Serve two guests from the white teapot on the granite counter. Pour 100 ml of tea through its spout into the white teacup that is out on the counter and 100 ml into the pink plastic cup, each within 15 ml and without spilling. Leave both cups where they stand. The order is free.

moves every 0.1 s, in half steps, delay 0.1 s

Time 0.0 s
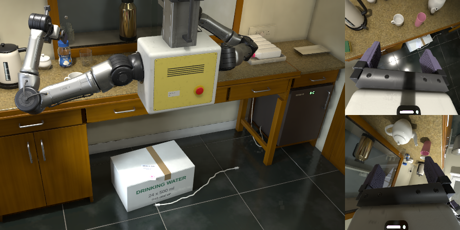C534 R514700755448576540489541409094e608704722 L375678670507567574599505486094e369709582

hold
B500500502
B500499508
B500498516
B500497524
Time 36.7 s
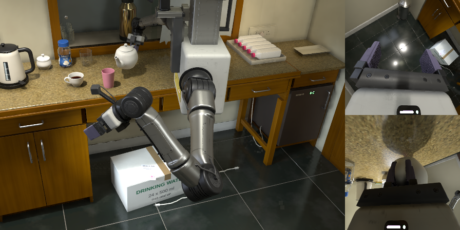C534 R455758811482589459592501462017e510684771 L449678499430567525537505593094e532709472

R549538515494492501500
R536534512496494502500
R523528507496496502500
R512520501
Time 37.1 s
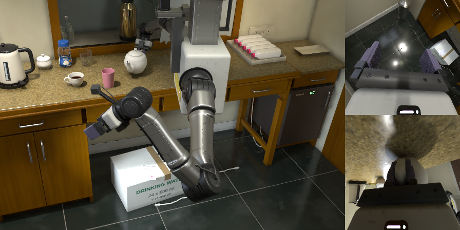C534 R466768814484588456595501468017e509690770 L449678499430567524537505593094e532709472

R503512501
R500502500
hold
hold
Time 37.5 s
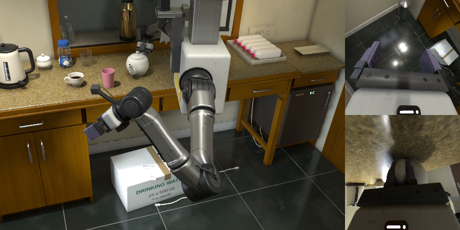C534 R468772814485588455595501469017e507694770 L448678499430567524537505593094e532709472

R497500499501500497516
hold
hold
hold
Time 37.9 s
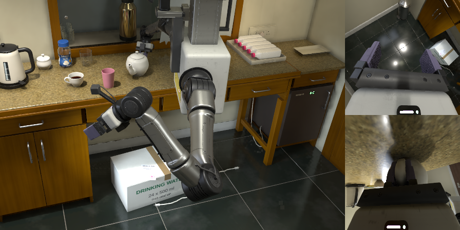C534 R468771814486589456595499469017e507693770 L448678499430567525537505593094e532709472

hold
R500502500
R503500501500500500540
R504492503500500500540
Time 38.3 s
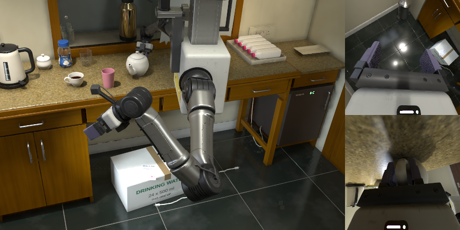C534 R468772814486588456595500469033e507694770 L448678499430567524537505593094e532709472

R503480505500500500540
R502462510500500500540
R503444512500500500534
R504426514
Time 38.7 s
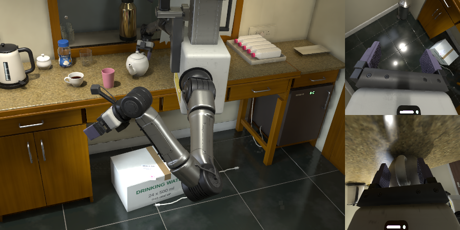C534 R468768815486588455595500469069e508691770 L448678499430567524537505593094e532709472

R504416514
R504420514
R502434510
R502454504
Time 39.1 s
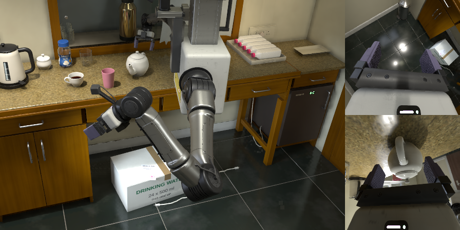C534 R469751818486589456595500469094e512681771 L448678499430567524537505593094e532709472

R501472502
R500488500
R500496500
hold
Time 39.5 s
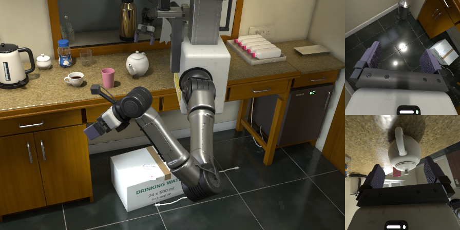C534 R469744819486588456595500469094e513677771 L448678499430567524537505593094e532709472

hold
hold
hold
R502500499
